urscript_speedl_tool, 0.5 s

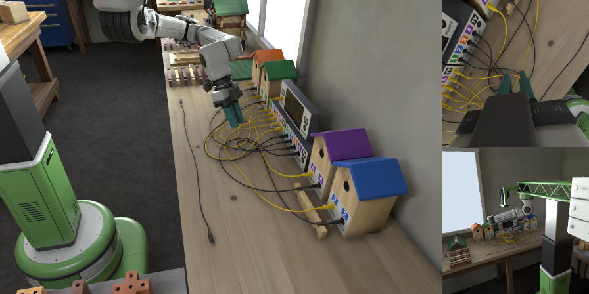R 50 538 866, 34 90 -26, -60 0 -80, 21. Base. Camera 712, 0 60 80, 100 0 0

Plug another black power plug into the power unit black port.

speedl(in_tool([0.091, 0.218, 0.043, -0.18, -0.01, 0.40]), a=5)
rq_move(199)
set_base([0.000, 0.000, 0.000])
